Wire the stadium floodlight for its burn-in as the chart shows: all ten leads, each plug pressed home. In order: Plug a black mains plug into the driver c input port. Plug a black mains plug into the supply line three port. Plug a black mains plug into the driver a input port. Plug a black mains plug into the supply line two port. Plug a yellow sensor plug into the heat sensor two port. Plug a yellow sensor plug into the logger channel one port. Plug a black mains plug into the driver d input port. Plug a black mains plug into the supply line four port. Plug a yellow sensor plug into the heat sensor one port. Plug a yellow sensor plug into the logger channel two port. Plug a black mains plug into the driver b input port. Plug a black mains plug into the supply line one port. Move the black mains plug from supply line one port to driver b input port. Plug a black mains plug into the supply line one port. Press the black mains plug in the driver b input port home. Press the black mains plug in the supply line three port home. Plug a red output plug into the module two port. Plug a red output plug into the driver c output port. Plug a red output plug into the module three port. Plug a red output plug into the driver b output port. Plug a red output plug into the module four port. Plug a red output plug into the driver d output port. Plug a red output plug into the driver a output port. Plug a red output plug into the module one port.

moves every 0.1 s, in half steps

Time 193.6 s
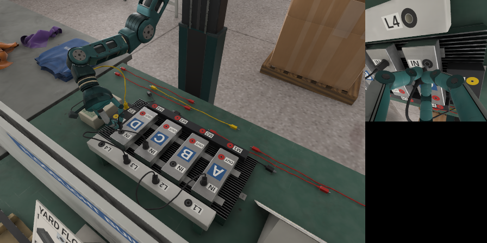C547 R442658392537592489479519596004t500485652i500500649m486508651e463603462

R500504500m517488489
R500510498500500498500m517488489
R500512498m517488489
R500512498t500515492m517488489
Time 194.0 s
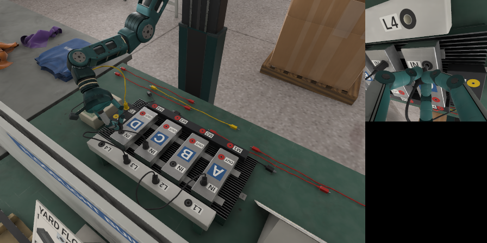C547 R442659391537592489479519596004t500485652i500500648m486508651e462602462

R500512500m517488489
R500512500m517488489
R500510500m517488489
R502508500t500517491i488493491m520487487
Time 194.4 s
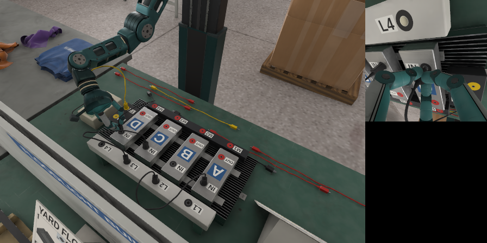C547 R442661391537592489479520596004t500485651i500500648m486508651e462602462

Rt500519489i486491488m522485484
Rt500521488i483490486m524484482
Rm524484482
R502508498502500498500m524484483
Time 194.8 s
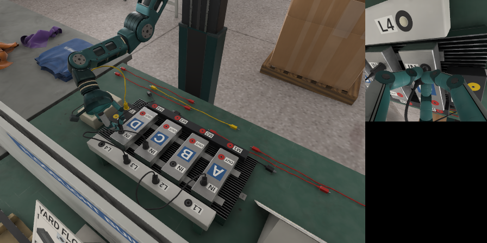C547 R442661391537592489479520596004t500485651i500500648m486508651e462602462

R502510498504500498500m524484483
R502510498506500498500i484490487m524484483
R502512498m524484483
R502514498m524484483
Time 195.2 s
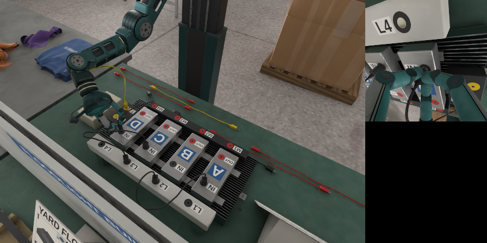C547 R442662391538592491480517596004t500485651i500500648m486508651e461600460

Rm524484483
Rm524484483
Rm524484483
Rm524484483
R504506500500500502500t500511495i492495494m513491493
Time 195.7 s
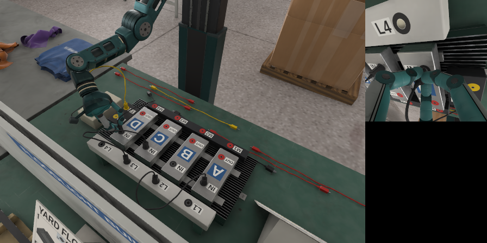C547 R442662391539592491480518596004t500485651i500500648m486508651e460599460

R504502500498500506500t500499500i499500500m501500500
R502500500498500508500i501500500m499500500
Rt500499500i502501500m499501500
R502500500t500499500i502501500m499501500
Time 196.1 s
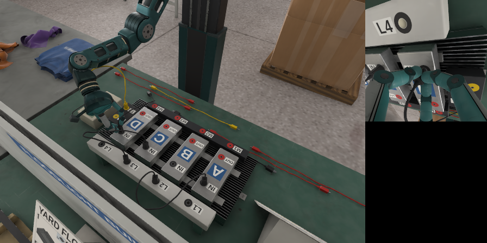C547 R442662391535593490479518596007t500483652i500500648m484509652e463602461

Rt500498499i503502500m498501499
Rt500493500i512507502m494503500
R500498500t500493500i516509503m494504500
Rt500496501i514508503m496502501
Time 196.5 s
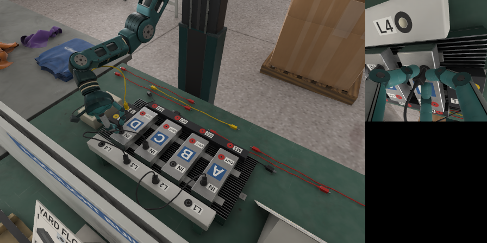C547 R442662391535593490479518596021t500477652i510506650m480512651e463602461

Rt500500501i509505503m500500501
Ri505503502m502499501
hold
hold
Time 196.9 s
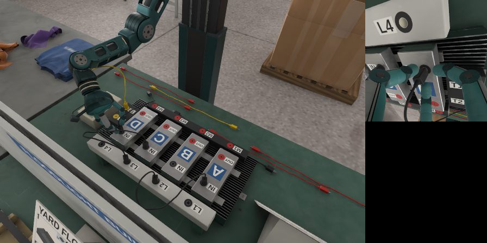C547 R442662391535593490479518596029t500477653i519511652m480512653e463602462

R502492498504500512500
R506482498507500524500
R512478496509500532500
R516478495511498536500
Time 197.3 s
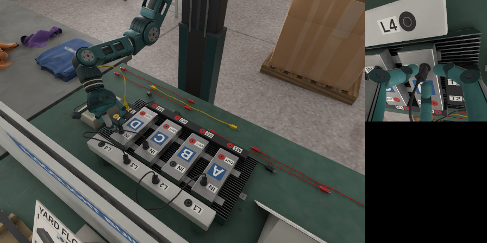C547 R442659391521597494477511597028t500477653i519511653m480511653e468606462

R520486493511498536500
R520494493509500530500t500503500i497498500m503498500
R514498497505500518500t500506500i495497500m505497500
R504498498
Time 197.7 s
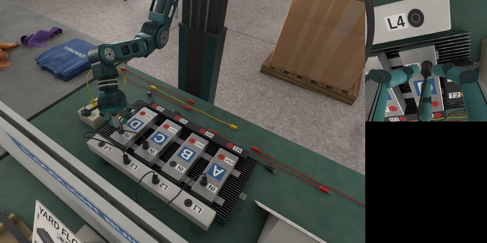C547 R446657390500600499475501597024t500480653i517510653m482510653e476609462

Rt500506500i495497500m505497500
Rt500505500i495497500m505497500
Rt500505500i495497500m505497500
Rt500506500i495497500m505497500
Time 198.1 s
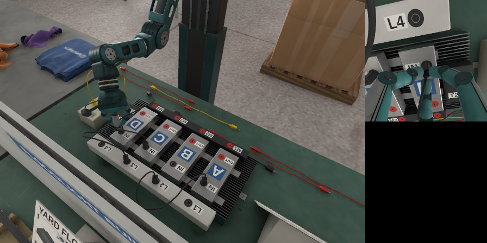C547 R445657390500600500475500597012t500486653i512507653m487507653e476609462

Rt500506500i495497500m505497500
Rt500506499i495497499m501500499
Rt500500499i497498499
Rt500507497i492495496m510494495
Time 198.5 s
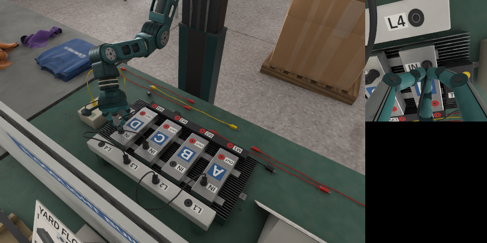C547 R446657390500600500475500597005t500490654i509505653m489506654e476609462

Rt500511494i487493492m515491492
Ri487492492m516491492
Rt500513494i485492491m517490490
Rt500511494i487492491m516491491
